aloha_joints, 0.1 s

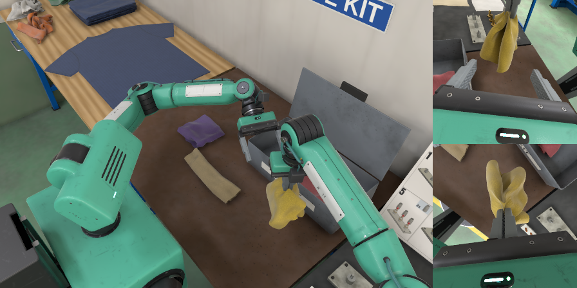R joints 107 39 -79 112 -71 99 -159, 494 -130 254, 4 8 -100, 82 -58 -1, 2. L joints 81 35 -70 93 137 -69 -61, 551 6 223, -36 -82 -45, -91 40 -1, 98. Torso joints 509. Base. Camera -7 -480 1012, 43 55 -71, 78 -63 -2
[1.419, 0.609, -1.225, 1.629, 2.390, -1.212, -1.061, 0.89, 1.861, 0.686, -1.383, 1.950, -1.239, 1.734, -2.769, 0.02, 0.509, 0.000, 0.000, 0.000]

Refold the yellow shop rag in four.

[1.439, 0.512, -1.241, 1.514, 2.409, -1.319, -1.140, 0.89, 1.856, 0.689, -1.385, 1.956, -1.243, 1.729, -2.769, 0.00, 0.512, 0.000, 0.000, 0.000]
